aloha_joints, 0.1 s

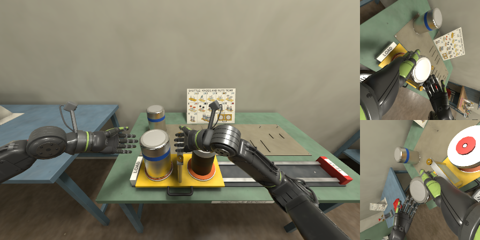R joints 52 25 -45 127 46 -76 154, 449 57 325, 20 98 -7, 64 -18 -74, 30, tips 56 104 74, 27 143 97, 4 154 102, -17 145 97, -40 123 85. L joints 60 78 -53 128 92 -41 127, 444 162 322, 22 -97 -9, -63 -21 74, 28, tips 55 -104 74, 27 -144 96, 5 -151 105, -18 -145 98, -40 -124 84. Torso joints 401. Base. Head 0 34. Camera 110 2 622, 82 0 -57, 0 -100 0
[1.041, 1.370, -0.928, 2.239, 1.602, -0.707, 2.209, 0.30, 0.055, -0.104, 0.074, 0.027, -0.144, 0.096, 0.005, -0.151, 0.105, -0.018, -0.145, 0.098, -0.040, -0.124, 0.084, 0.915, 0.428, -0.781, 2.215, 0.803, -1.327, 2.692, 0.31, 0.056, 0.104, 0.074, 0.027, 0.143, 0.097, 0.004, 0.154, 0.102, -0.017, 0.145, 0.097, -0.040, 0.123, 0.085, 0.401, 0.000, 0.000, 0.000, 0.001, 0.600]

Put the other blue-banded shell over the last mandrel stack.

[1.062, 1.365, -0.912, 2.236, 1.619, -0.736, 2.216, 0.31, 0.055, -0.104, 0.074, 0.027, -0.143, 0.097, 0.004, -0.153, 0.102, -0.018, -0.145, 0.098, -0.041, -0.124, 0.084, 0.940, 0.419, -0.770, 2.212, 0.822, -1.349, 2.699, 0.31, 0.056, 0.104, 0.074, 0.027, 0.143, 0.097, 0.004, 0.154, 0.103, -0.018, 0.145, 0.097, -0.040, 0.123, 0.085, 0.401, 0.000, 0.000, 0.000, 0.003, 0.600]
